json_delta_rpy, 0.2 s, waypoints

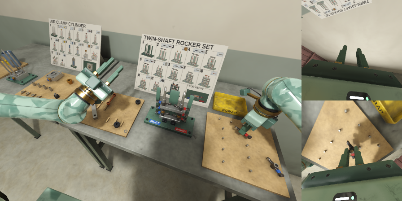R 512 -260 64, 0 1 -100, 76 -65 0, 16. L 497 249 277, 83 -42 37, 20 84 50, 30. Base. Camera 144 22 523, 66 19 -72, 27 -96 0

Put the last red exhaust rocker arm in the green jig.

{"right": {"position": {"x": -0.5, "y": 12.5, "z": 35.5}, "rotation": {"roll": 4.4, "pitch": -0.2, "yaw": -14.5}, "grip": 0.08}, "left": {"position": {"x": -0.2, "y": 0.1, "z": 0.2}}}
